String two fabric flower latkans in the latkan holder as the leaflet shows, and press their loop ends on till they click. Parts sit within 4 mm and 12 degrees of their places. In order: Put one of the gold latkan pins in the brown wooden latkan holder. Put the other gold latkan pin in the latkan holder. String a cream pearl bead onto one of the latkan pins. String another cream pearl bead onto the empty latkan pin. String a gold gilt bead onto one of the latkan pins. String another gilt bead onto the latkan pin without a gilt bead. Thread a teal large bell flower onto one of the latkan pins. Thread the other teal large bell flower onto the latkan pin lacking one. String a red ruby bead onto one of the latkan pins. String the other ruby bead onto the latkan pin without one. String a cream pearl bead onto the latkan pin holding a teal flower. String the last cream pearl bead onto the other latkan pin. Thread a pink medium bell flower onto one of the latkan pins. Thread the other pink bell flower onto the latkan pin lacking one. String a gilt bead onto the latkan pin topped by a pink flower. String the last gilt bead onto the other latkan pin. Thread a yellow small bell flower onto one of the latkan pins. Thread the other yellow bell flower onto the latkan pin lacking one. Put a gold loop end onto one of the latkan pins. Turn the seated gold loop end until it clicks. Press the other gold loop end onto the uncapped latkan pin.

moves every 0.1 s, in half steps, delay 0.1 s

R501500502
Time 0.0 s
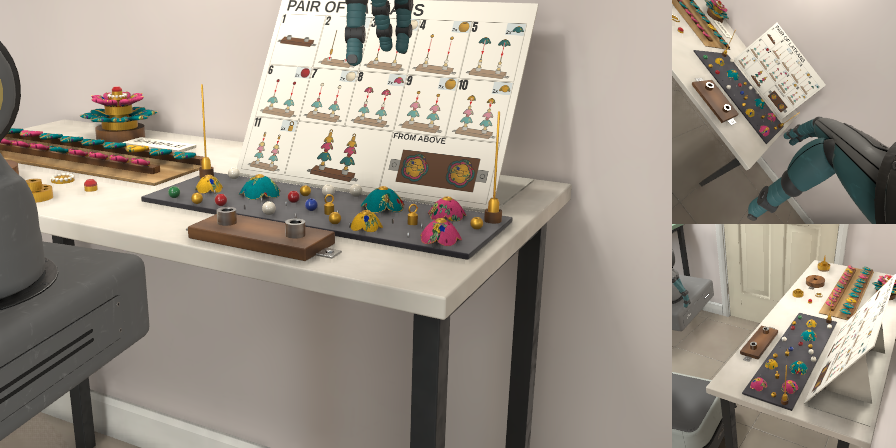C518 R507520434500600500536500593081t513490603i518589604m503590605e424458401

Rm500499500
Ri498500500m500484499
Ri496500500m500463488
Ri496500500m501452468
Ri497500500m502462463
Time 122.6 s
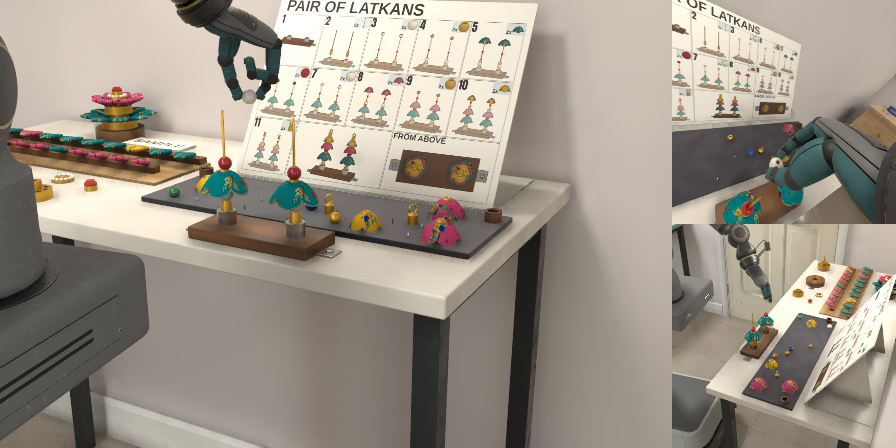C518 R472540502492595531598502519007t513524605i513551606m506537558e427459418

R470500483
R487500493
hold
hold
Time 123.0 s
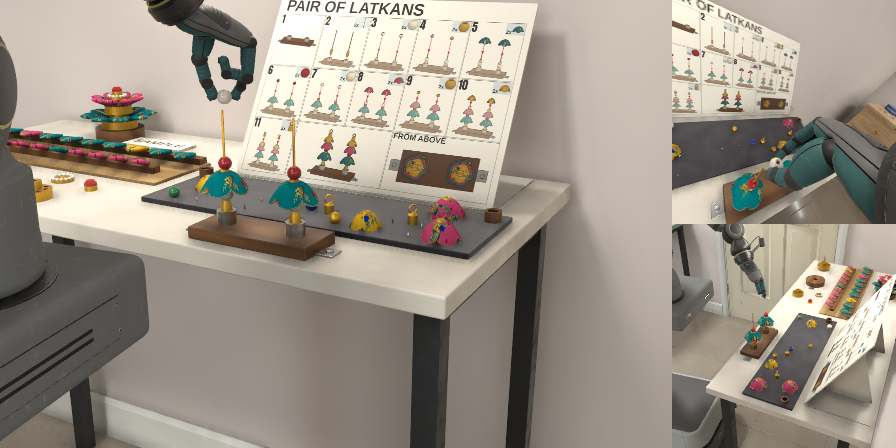C518 R466540499492595530598503519007t513524605i513551606m506537558e426458411

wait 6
R494504510
R489506518
R490512519
R498514513
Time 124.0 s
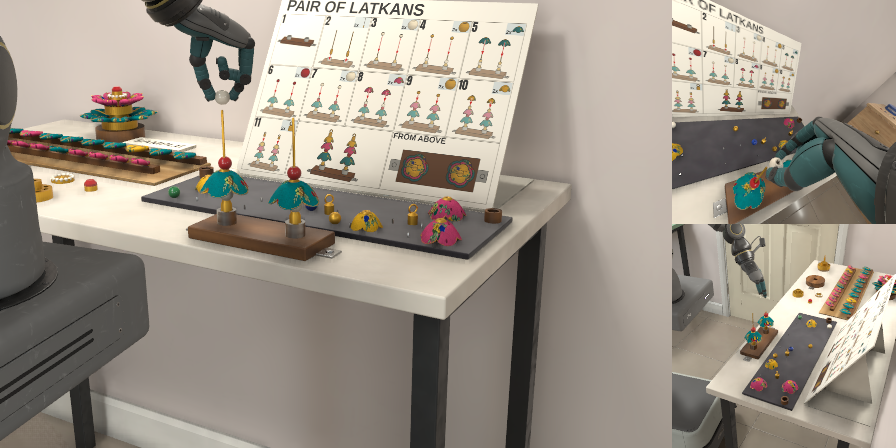C518 R465540500492595530598503519007t513524605i513551606m506537558e426458412

R505516504
R507518501
R504524500
R503534501
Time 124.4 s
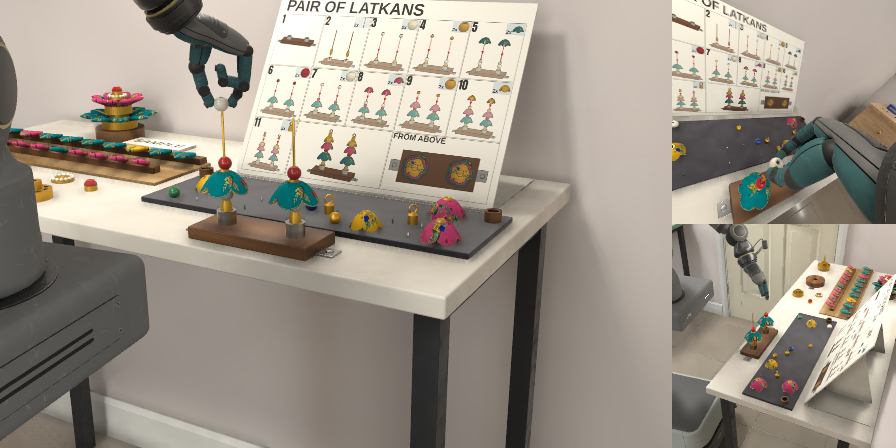C518 R465543502491595530598503519007t513524605i513551606m506537558e426458415

R500550500
R500562500
R500560500500498500500
R500548500
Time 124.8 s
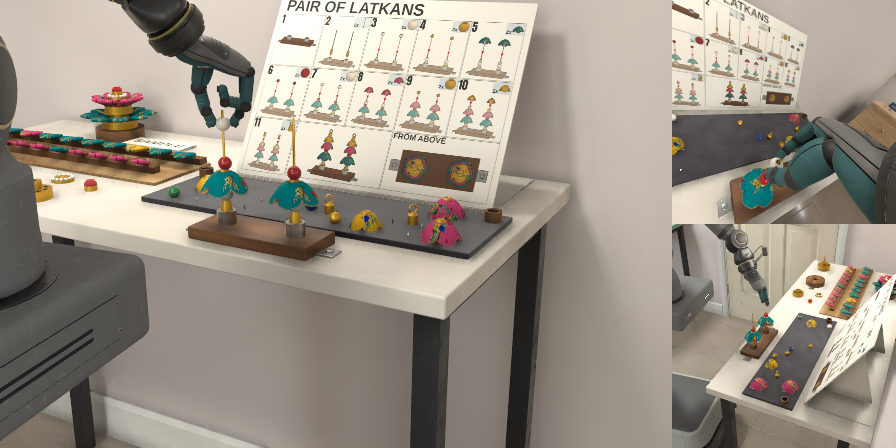C518 R465550502492595530598503519007t513524605i513551606m506537558e426459420

R500528500
hold
hold
hold
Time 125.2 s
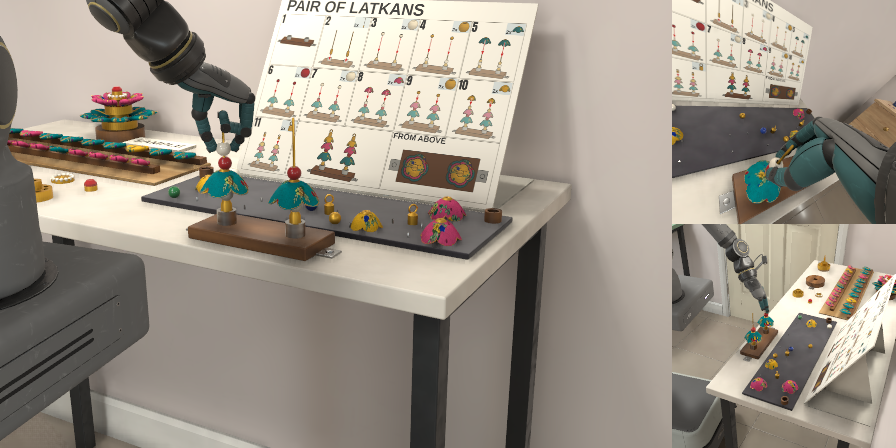C518 R465556502491595530598503520007t513524605i513551606m506537558e426460424

R502502499i500498499m500500499
Rt500501500i500499500m500500499
R503502501t500499500i500501500m500500501
Rt500498500i500501500m500500501
Rt500498500i500502500
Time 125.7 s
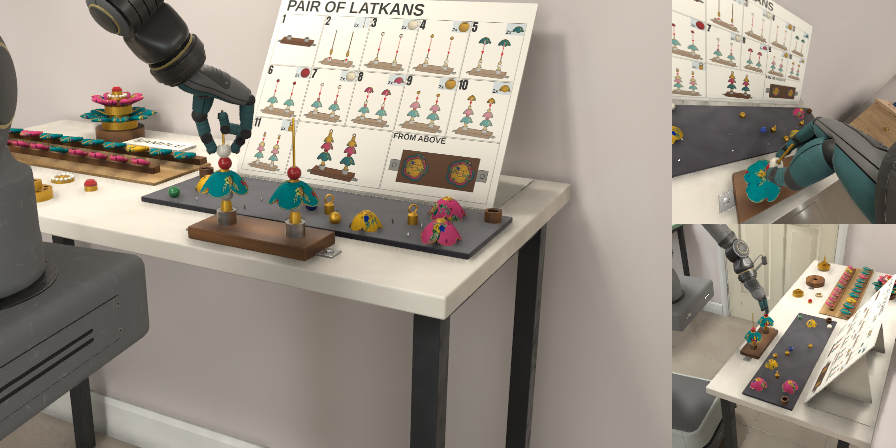C518 R465556502491595530598503520008t513524605i513552606m506537558e426460424

Rt500497500i500503500
Rt500495500i500507500
Rt500496500m500500502
Rt500498500
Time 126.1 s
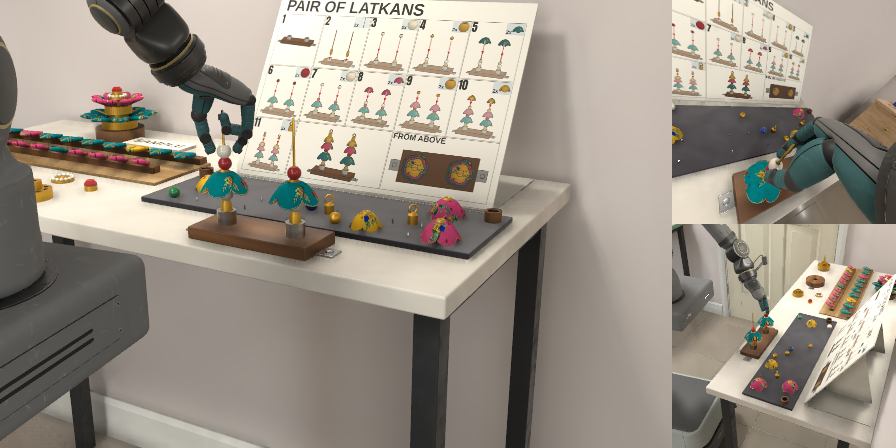C518 R465556502491595530598503520013t513521605i513555606m506537558e426460424

hold
R501486497m499500502
R500460491
R500436504
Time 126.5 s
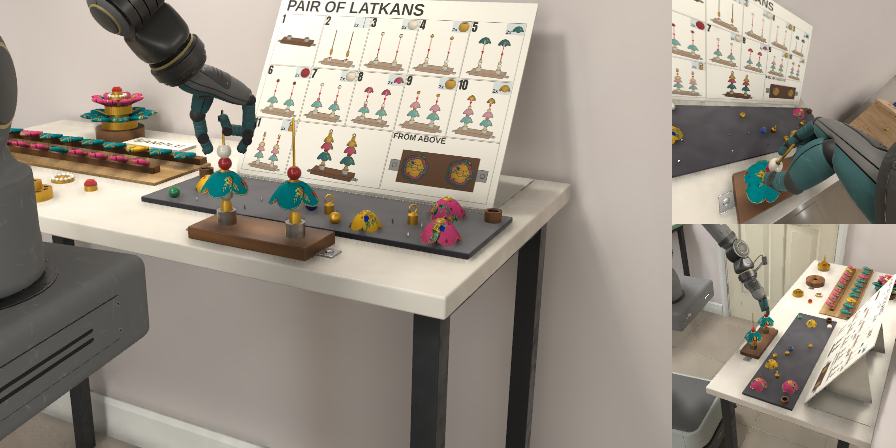C518 R465556502491595530598503520017t513519605i513559606m506537561e426460424

R498420533m500500501
R496432574500498500500
R493460605500496500500
R492498620500494500500
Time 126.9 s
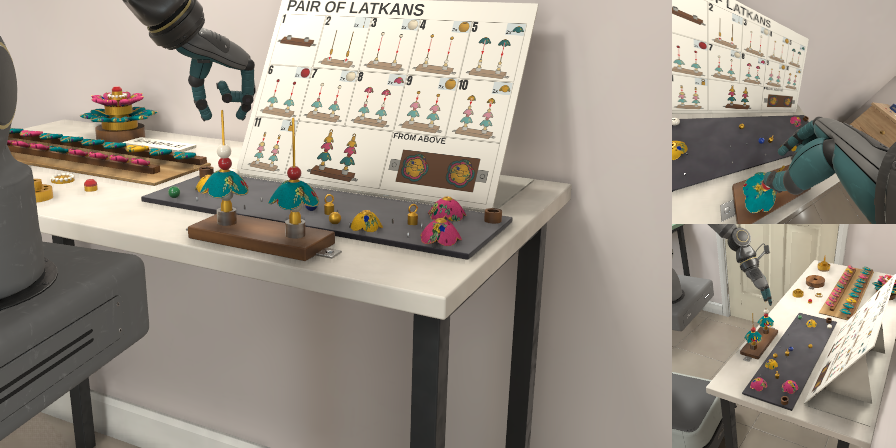C518 R465545505491595530598503520017t513519605i513560606m505537562e426459420

R492528624500494500500
R493548621500494500500
R495560618500494500500
R495570613502494499500
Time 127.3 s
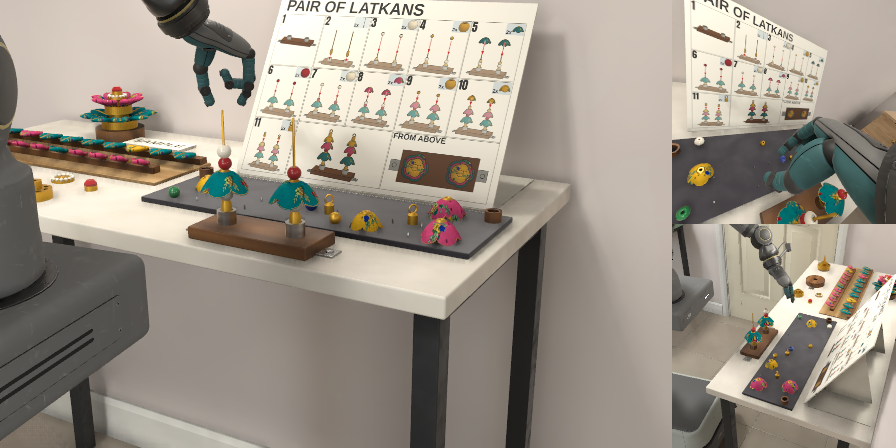C518 R463547525490595529597503523017t513519605i513560606m505537562e426464436

R496578608502494499500
R496584603502494499500
R497588600
R497584589503496501500
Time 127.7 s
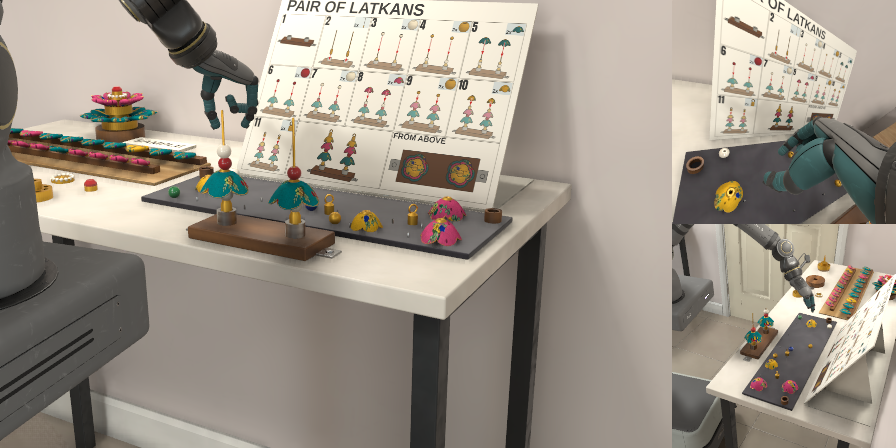C518 R462559543490595528597503526017t513519605i513560606m505537562e426476454

R499574572
R502556549
R502534529
R502518515
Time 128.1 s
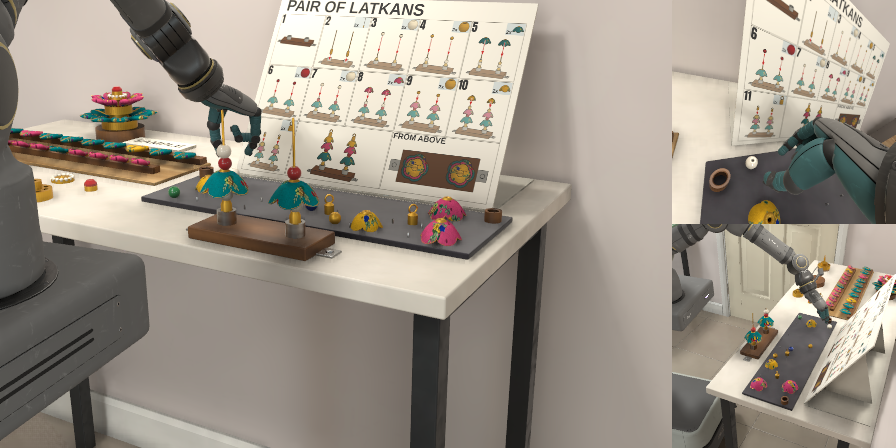C518 R462571556489595529596503527017t513519605i513560606m505537562e428490465

hold
hold
hold
hold
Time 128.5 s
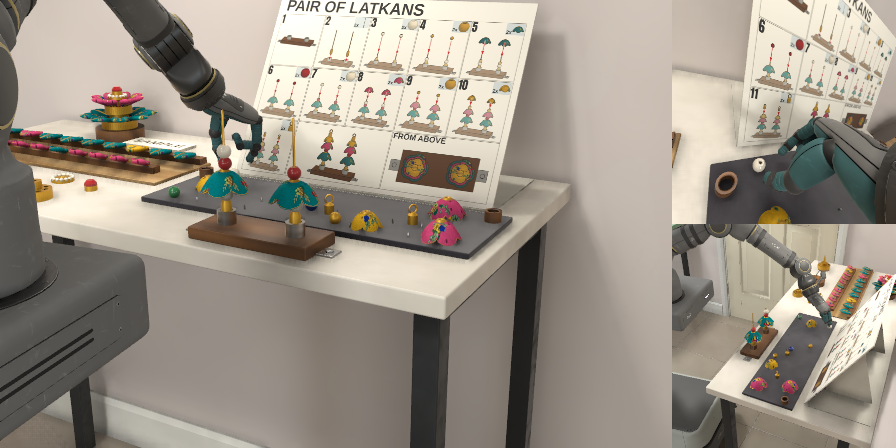C518 R462574558489595529596503528017t513519605i513560606m505537562e428493466

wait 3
R496512514
R493526525
R492534527
R496532521
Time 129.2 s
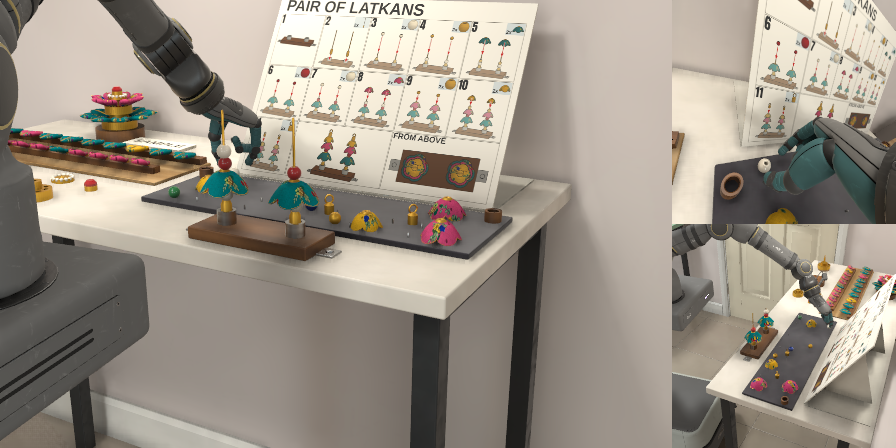C518 R461576560489595529596503528017t513519605i513560606m505537562e428495467

R497520511
hold
hold
hold
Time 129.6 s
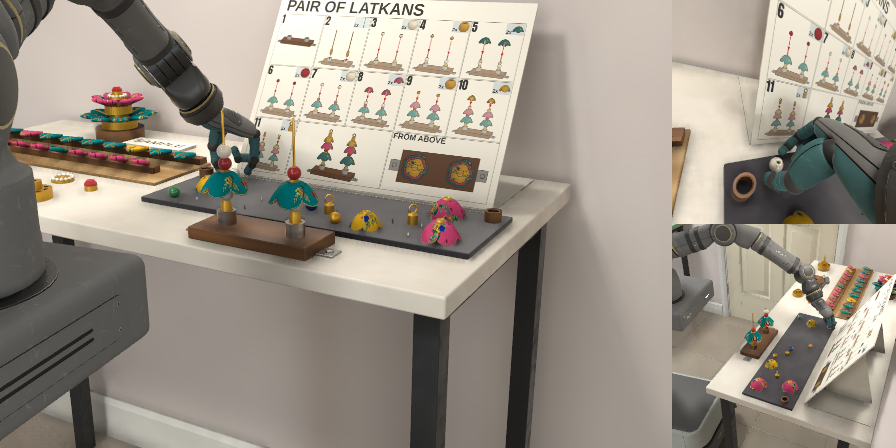C518 R460579562489595529596503528017t513519605i513560606m505537562e428500470

hold
Rt500506500i500494500
hold
R502500499t500506500i500494500
Rt500505500i500494500
Rt500505500i500494500
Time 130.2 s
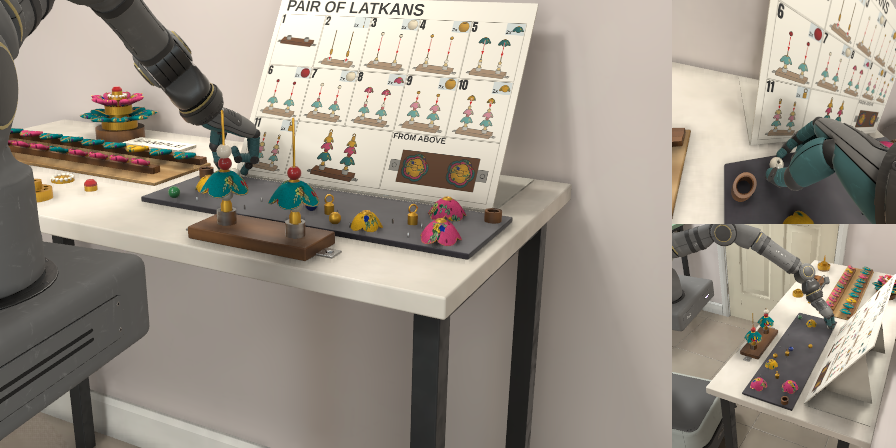C518 R460579562489595529596503528008t513525605i513554606m505537562e428500470

Rt500502500i500497500
Rt500505498i501495498m500500499
Rm500500497
Rt500508498i501493498
Rt500507499m500500497
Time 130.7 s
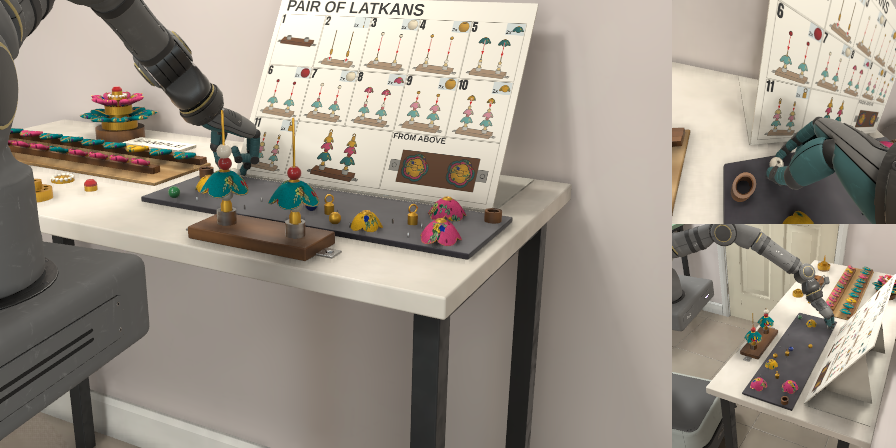C518 R460580562489595529596503528006t513526605i513552606m505537561e428500470

R503482494
R507458484
R514430464
R525416438500498500500
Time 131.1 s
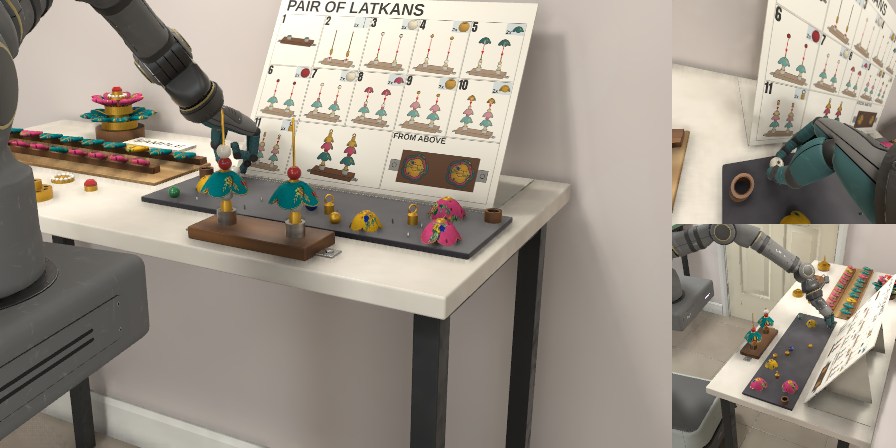C518 R460577562489595529596503528006t513526605i513552606m505537559e428498469

R534412414
R540414400498496501500
R543420393
R545424388497496499500
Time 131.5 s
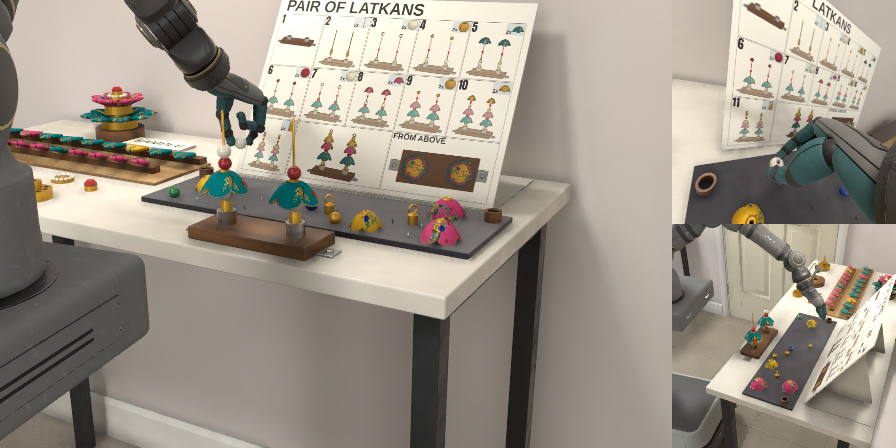C518 R465564550489595530596502529006t513526605i513552606m505537558e428482459

R545430385499496498500
R546432382500494500500
R546436382498494501500
R548438381498494501500
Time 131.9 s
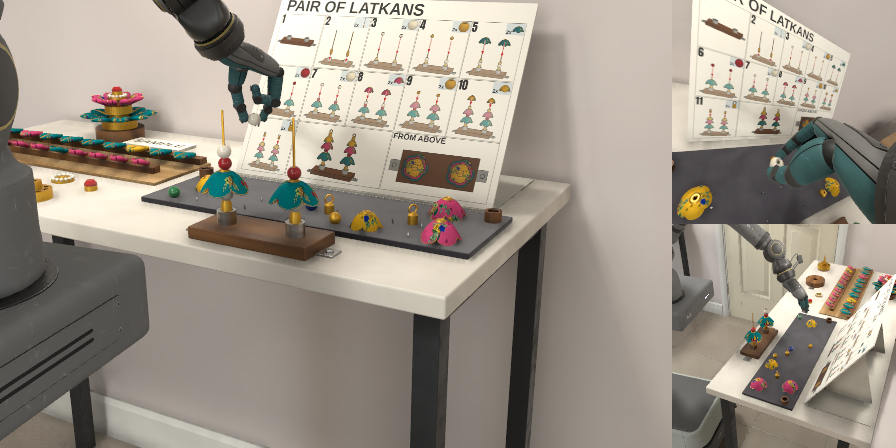C518 R472552532489595529595502531006t513526605i513552606m505537558e430468444

R547444379
R547448379498496501500
R546454378498496501500
R547464375498496501500
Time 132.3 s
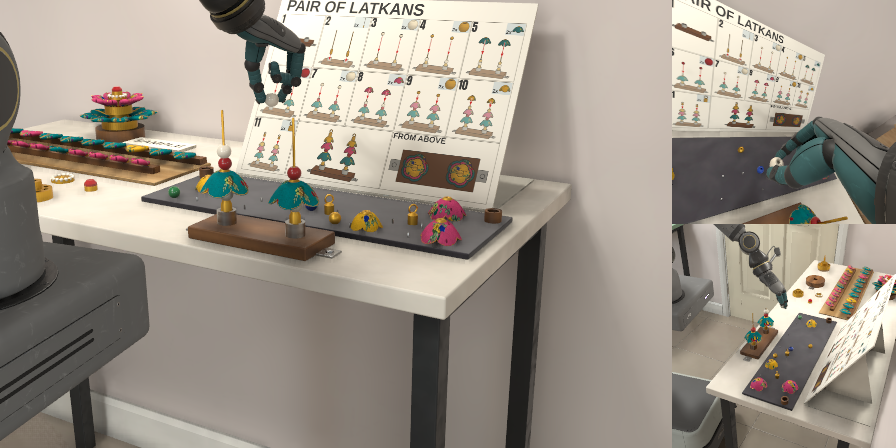C518 R480542512487595529594502534006t513526605i513552606m505537558e430461426

R543480384500496500500
R535500402
R523512430
R513514458
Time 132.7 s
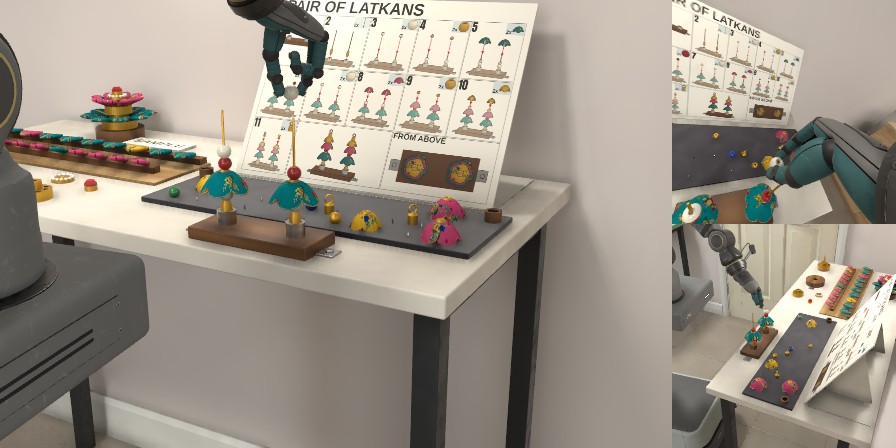C518 R487538493487595529593502536006t513526605i513552606m505537558e427458412

R509508479
R505504493
hold
hold
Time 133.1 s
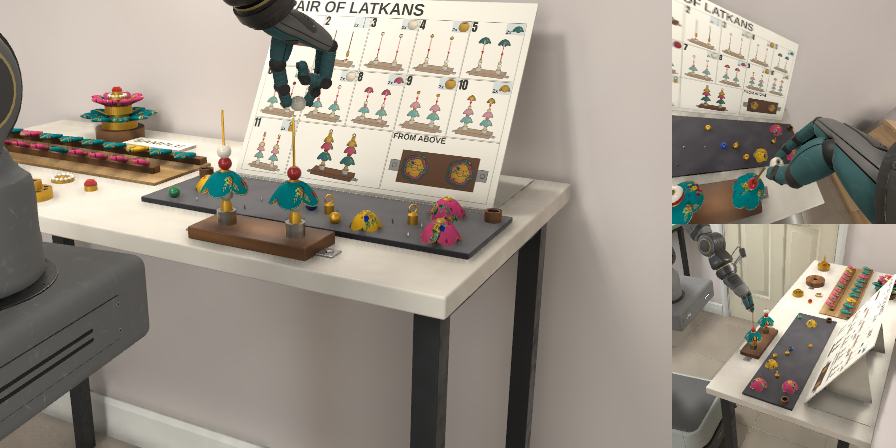C518 R488540487487595529593502536006t513526605i513552606m505537558e426458410

hold
hold
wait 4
R493502508
R486504515
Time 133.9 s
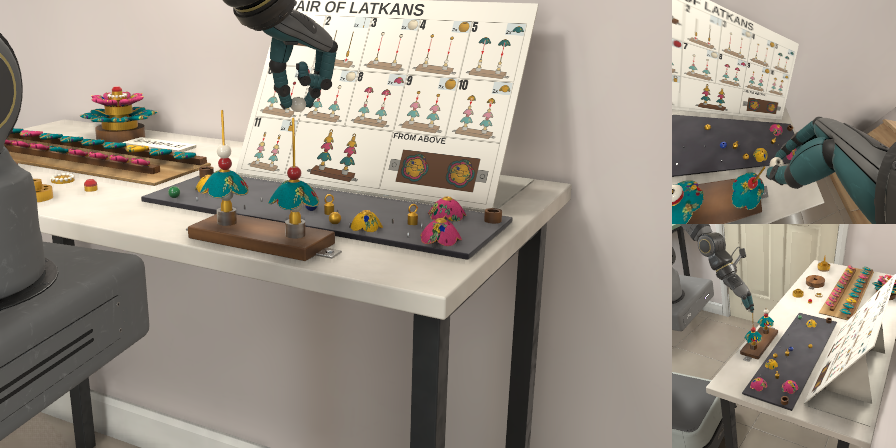C518 R488540487487595528593502536006t513526605i513552606m505537558e426458410

R486510517
R494514510t502507498m500500499
R503516505
R506518503
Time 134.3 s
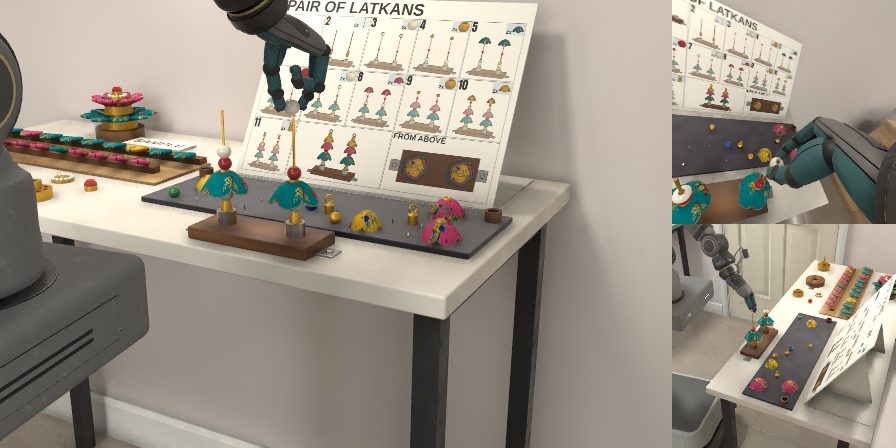C518 R486541489487595528593502536006t513526605i513552606m505537558e427458411

R505526502
R501536502
R500552500
R500562500
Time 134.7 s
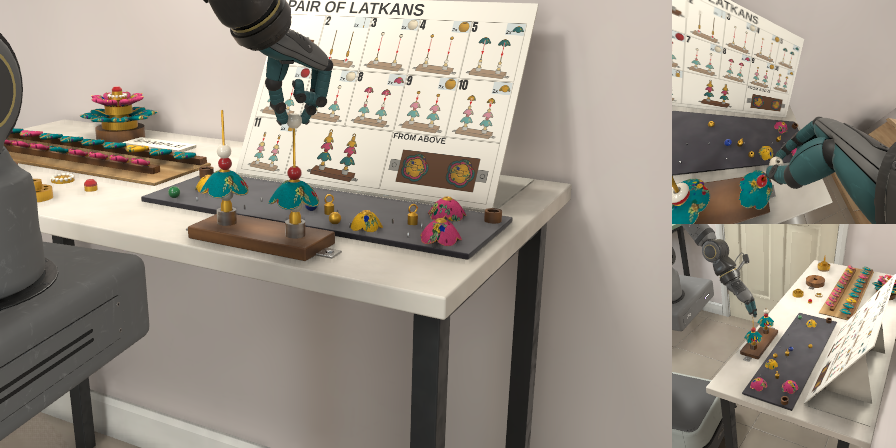C518 R487546490486595528593503536006t514526605i513552606m505537558e428458413

R502560499
R500548500t499507498
R500528500
hold
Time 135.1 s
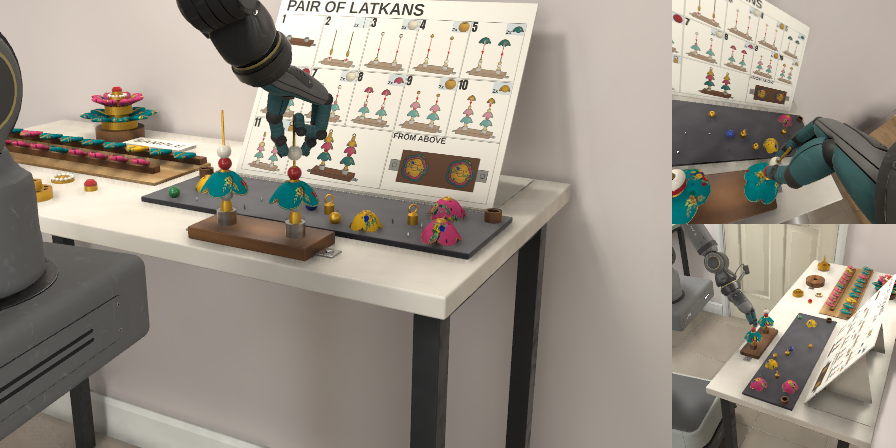C518 R487555490486595528593503536006t513526605i513552606m505537558e431459419

hold
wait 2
Rt500503499i500496499
R501502502t501500500i500499500
Rt500499500i500501500
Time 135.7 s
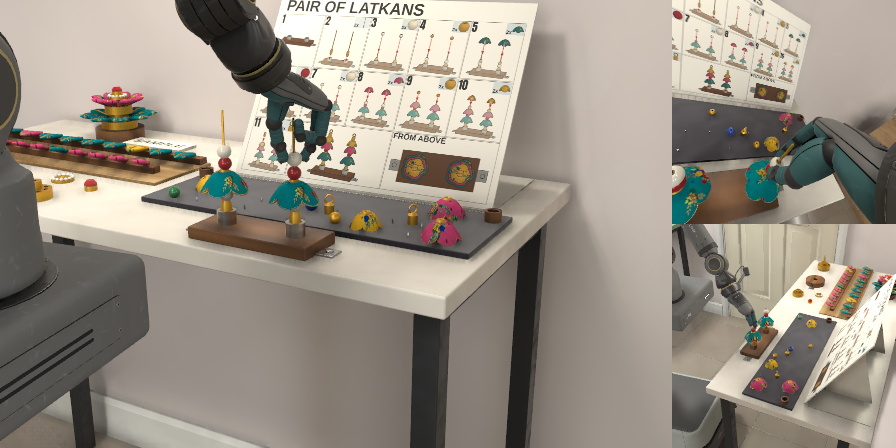C518 R487556489486595528593503536006t513526605i513552606m505537558e431460421

Rt500499500i500502500
Rt500498500i500503500
Rt500497500i500503500
Rt500492500i500508500m500500502
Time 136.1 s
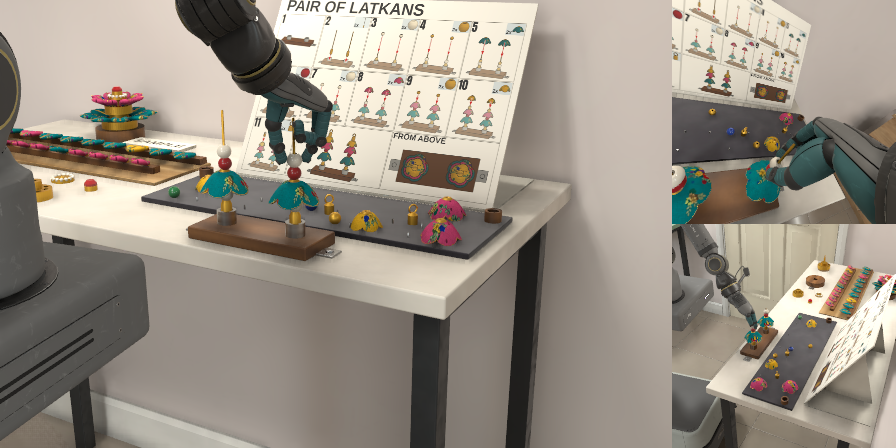C518 R487556490486595528593503536009t513524605i513554606m505537558e431460421

Rt500488499i500512499
Rt500485499i500515499
Rm500500502
Rm500500503
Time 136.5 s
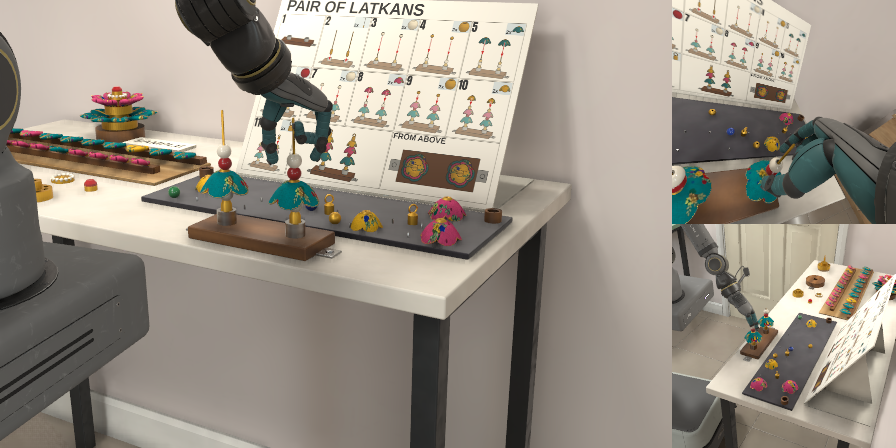C518 R487556490486595528593503536028t513511604i513567605m505537560e431460421

Rt500498500
hold
R505498488
R513496470
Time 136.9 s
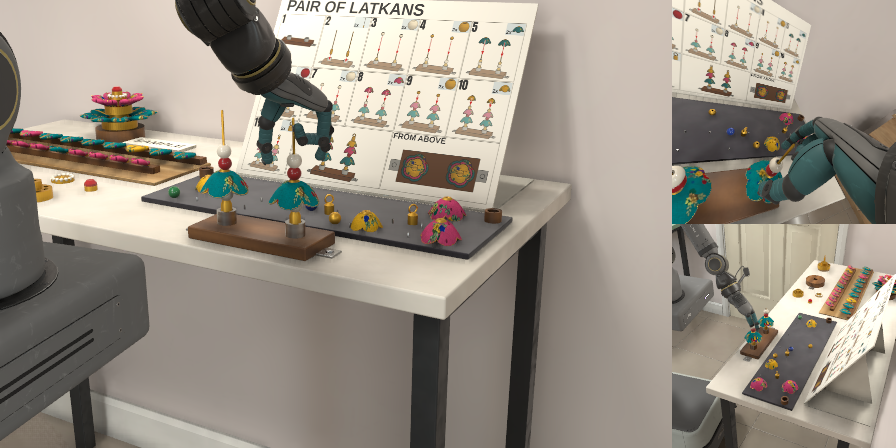C518 R487556490486595528593503536034t513507604i513571605m505537562e431460421

R527496455499502498500
R559502458499504498500
R589510475497508499500e553510512
R612520503497512499500
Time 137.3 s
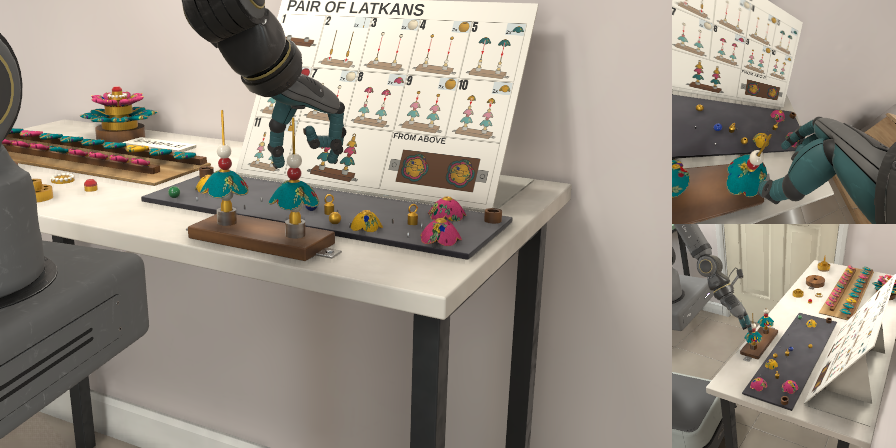C518 R492556483488595528594501535034t513508604i513571605m505537562e432459418

R620526529497516499500
R613528549495518496500
R609530563494520494500
R603534573496520493500
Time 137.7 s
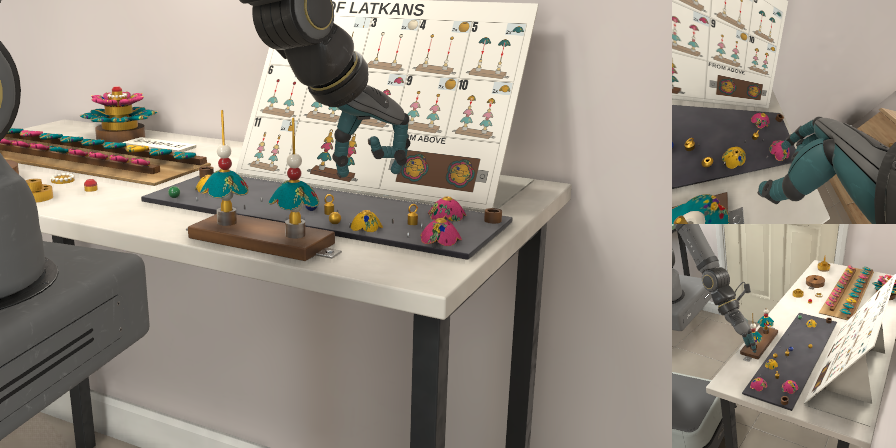C518 R511560488491596527596502526034t513508604i513571605m505537562e443464427

R598534580496520493500
R591540584496518493500
R584544584496516493500
R567544570497512495500
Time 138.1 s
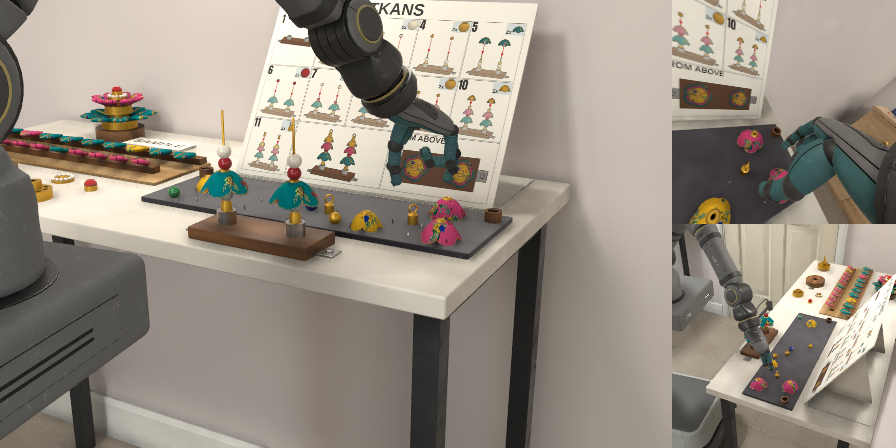C518 R527567501496597525599500516034t513508604i513571605m505537562e450474443

R551540554
R532528532
R519516517501502497500
R508506507
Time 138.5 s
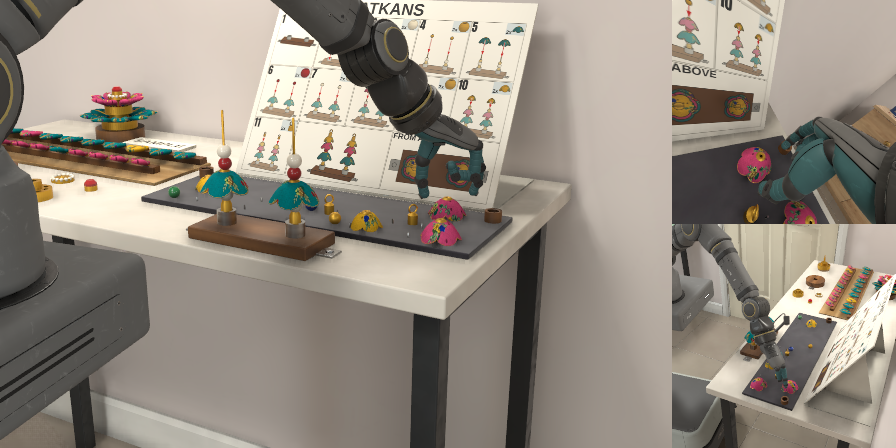C518 R535573509498597524599499512034t513508604i513571605m505537562e456487452

R502502503
hold
hold
hold
hold
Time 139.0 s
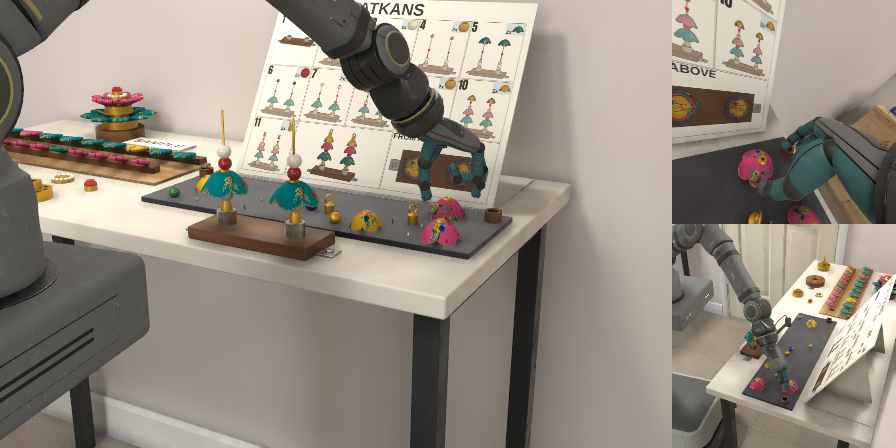C518 R535573510499597524599498511034t513508604i513571605m505537562e456488453

hold
R501512513500498500500
R499524526
R498530529
R497528523
R497520511
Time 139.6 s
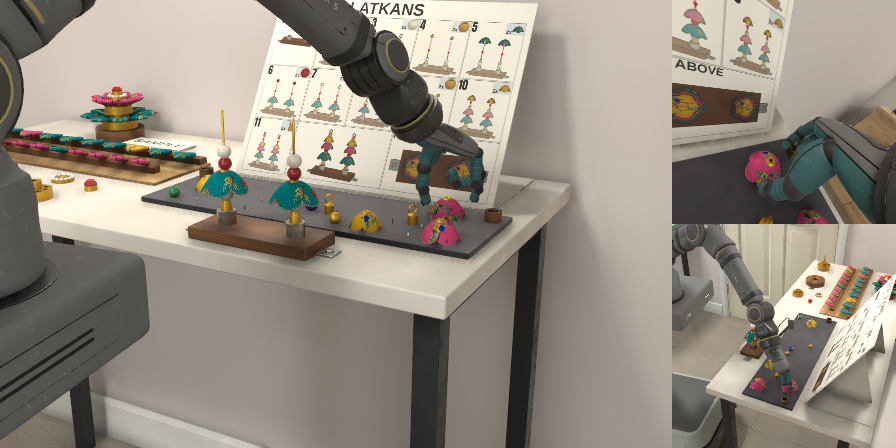C518 R535576513499597524599498512034t513508604i513571605m505537562e457491455

R498514505
R500510500
hold
hold
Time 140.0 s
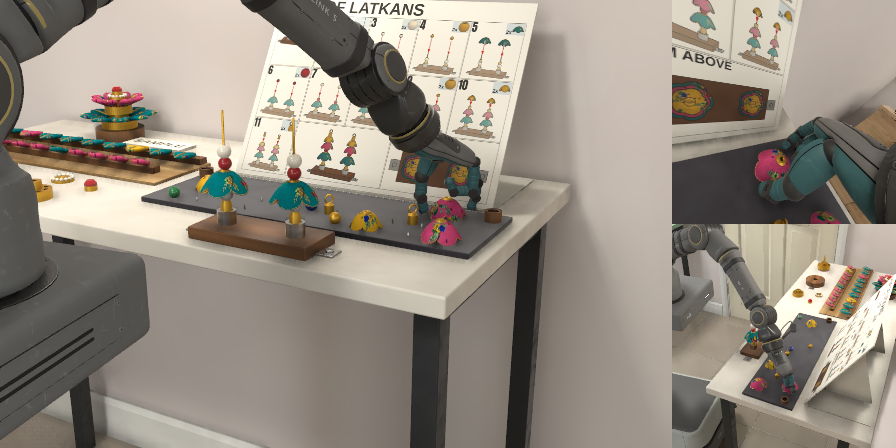C518 R535579514499597524599498512034t513508604i513571605m505537562e457494457

hold
Rt500504500i500497500
Rt500506500i500494500
hold
Rt500505500i500495500
Rt500504500i500495500
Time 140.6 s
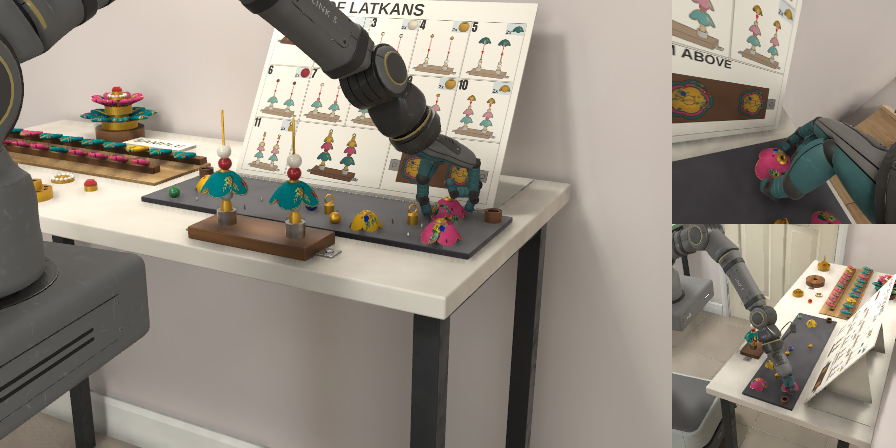C518 R535580514499597524599498512027t513512604i513567605m505537562e457494457

Rt500501500i500498500
R500500500500496500500m500500499
R502500503500486500500m500500498
R503500505500474500500t500502500i500498500
R507500508500464500500
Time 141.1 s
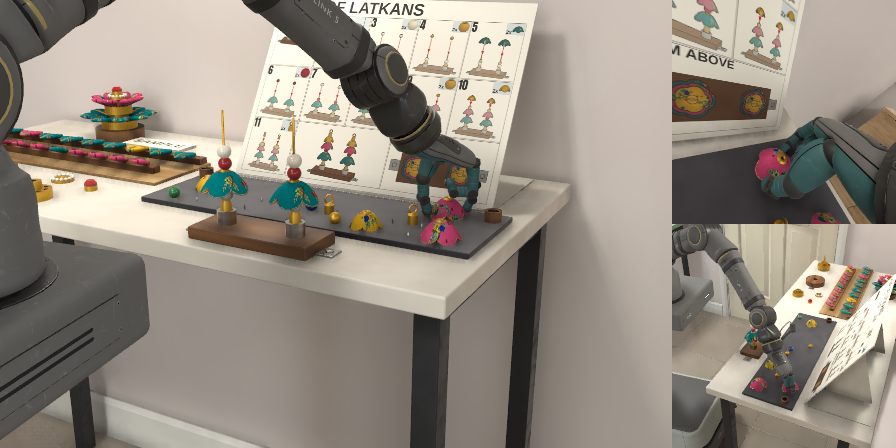C518 R535580515498597524599498516026t513512604i513565605m505537561e457493456

R507500508500460500500
R508500509500458500500
R508500509500458500500
R508500509501458502500
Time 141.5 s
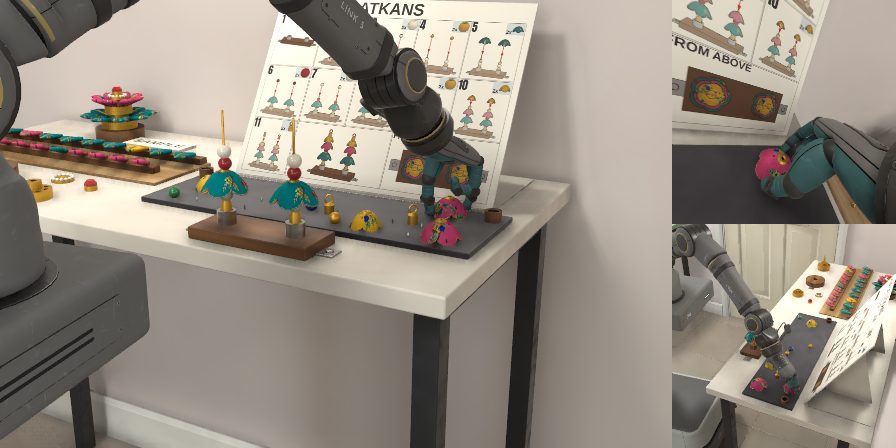C518 R536580516493597523593498537026t513512604i513565605m505537560e466493449

R508500509501460502500
R508500509501460502500
R508498509500462500500
R506498506502472499500
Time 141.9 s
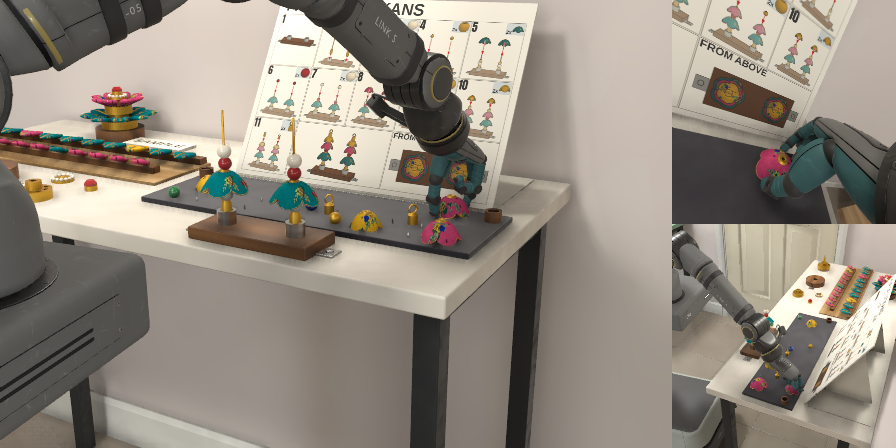C518 R537580517487597520582499558026t513512604i513565605m505537560e475498440

hold
hold
Rt499503500
hold
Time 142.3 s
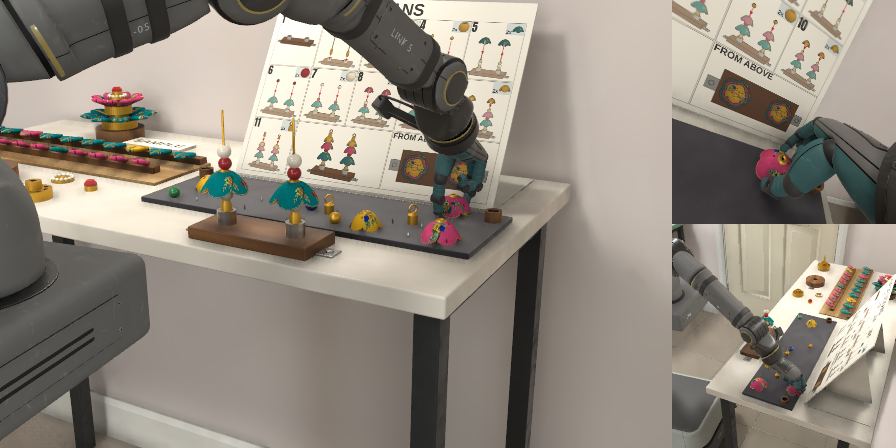C518 R537579518486597520576498565026t513512605i513565605m505537560e479502436

Rt500503500
R500500500498500501500t500501500i500499500
R500502500t501500500i500499500
R503504501497502504500t500499500i500501500
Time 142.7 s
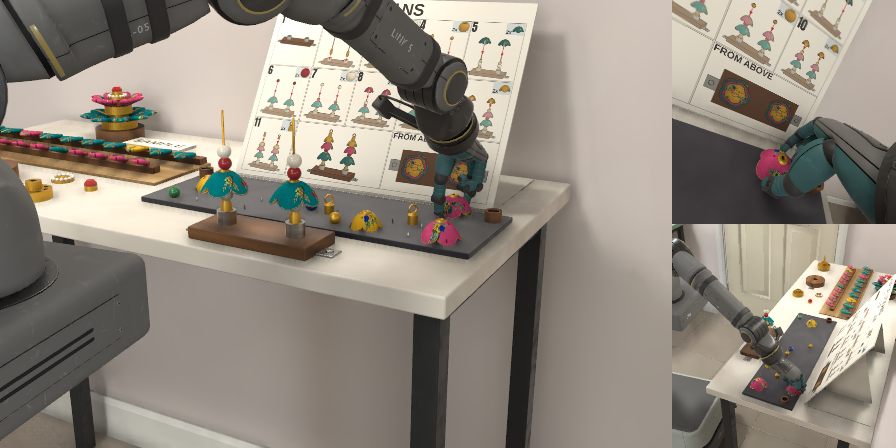C518 R537579518486597520576498565026t512513605i513565605m505537560e479502436

R505506502495508507500t500498500i500502500
R506506503492512511500t500497500i500503500
R506508503487510514500t500496500i500503500
R505508504489504513500t500495500i500504500
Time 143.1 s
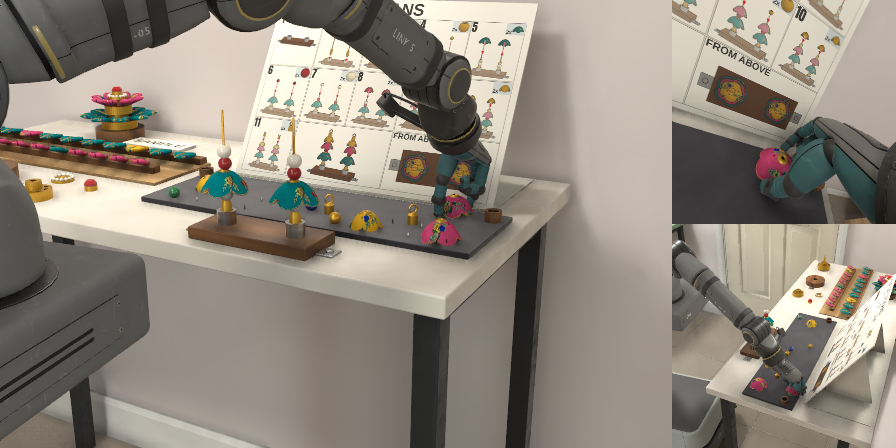C518 R538580518482597517578503562030t512510605i513568605m505537560e479503438

hold
hold
R499502498498500501500t500497500
hold
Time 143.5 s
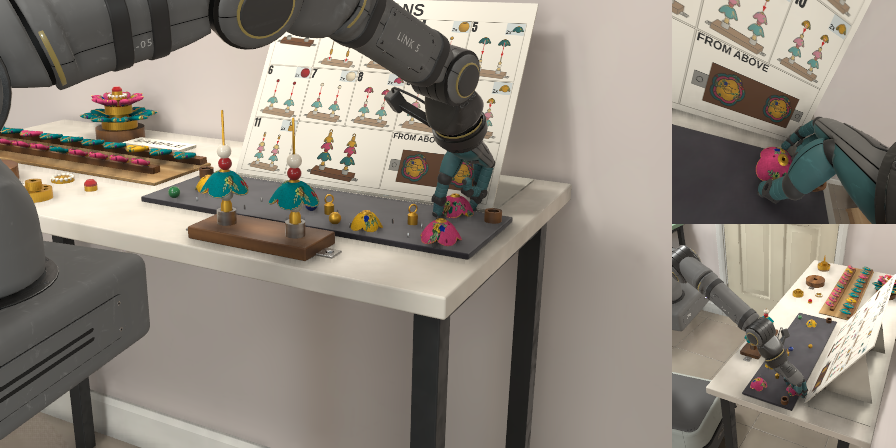C518 R538581518478597513579510561034t513507605i513571605m505537560e479507441

R500502500
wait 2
R498500501t499502500i500498500m500500502
Rt499504500i500495500
Rt500505500
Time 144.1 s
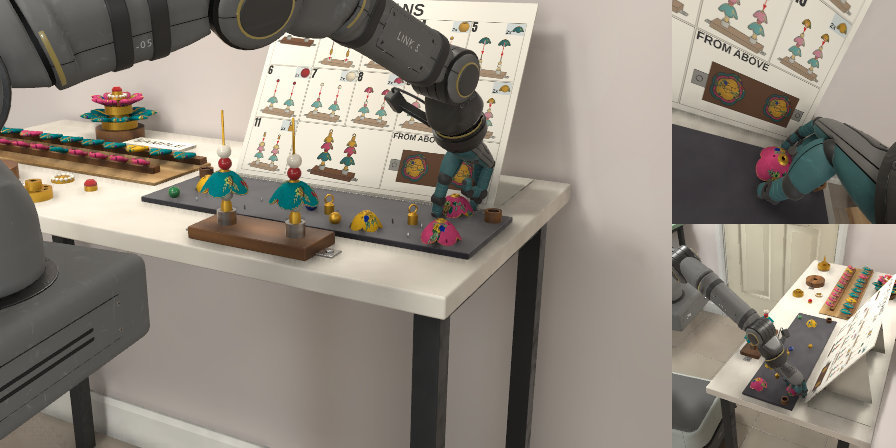C518 R538581518477597513579510561035t513506605i513570605m505537561e478507441

R500500500i500495500
Ri500495500
R503498501t500504500i500495500
Rt500502500i500498500m500500499
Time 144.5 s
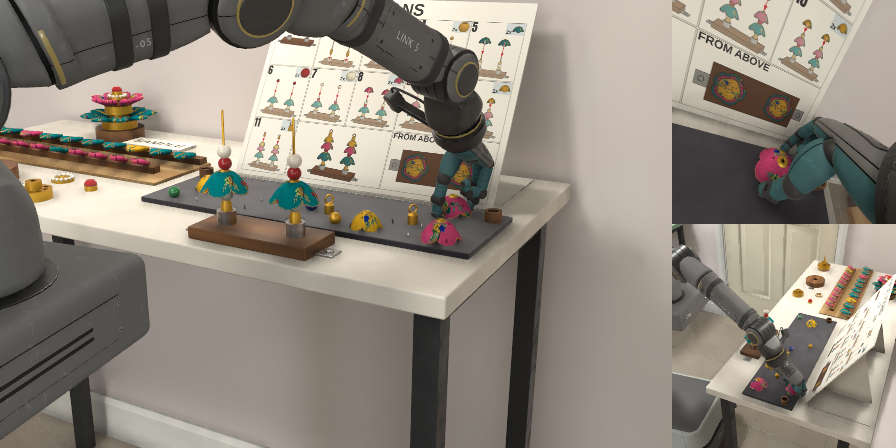C518 R538581518477597513579510561032t513507605i512565606m505537562e478507441

R501496502
R500496500m500500498
R500494500
R500494500
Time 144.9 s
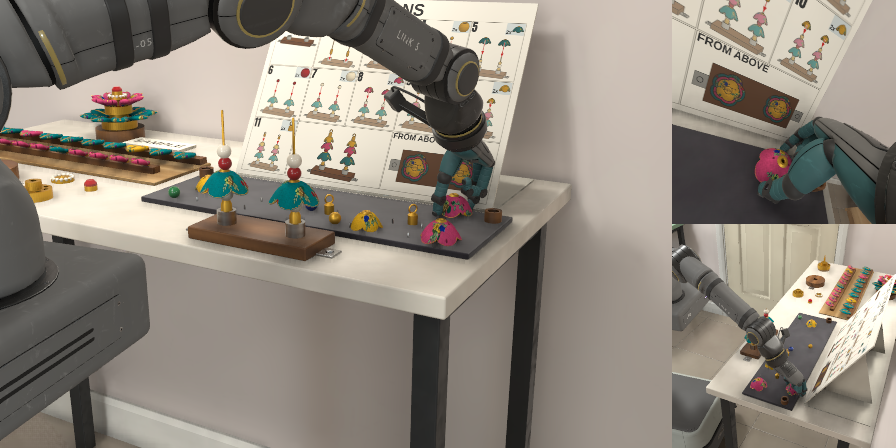C518 R538581518478597513579510561031t513507605i512566606m505537561e478507441

R497486499
R490462494
R478436485
R454412471501498502500
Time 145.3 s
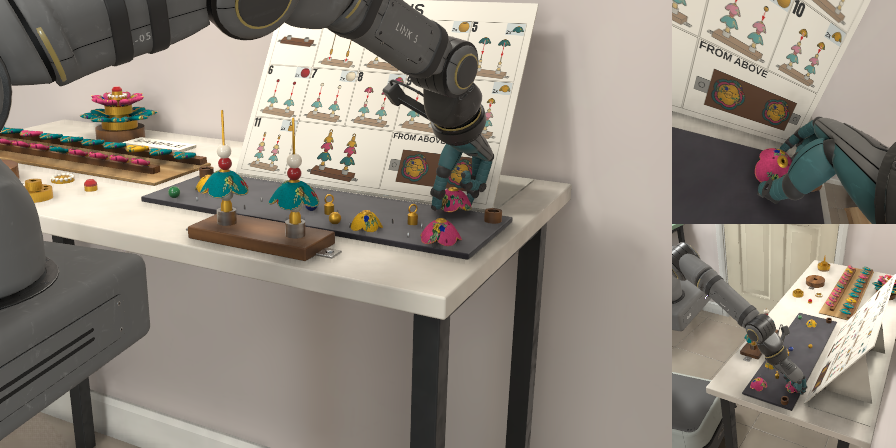C518 R537578518478597513579510561031t513507605i512566606m505537560e478505440

R430402457501496502500e466382439
R410402445501494502500e451374429
R398408438500492500500e437380425
R390416436498492501500e427390427
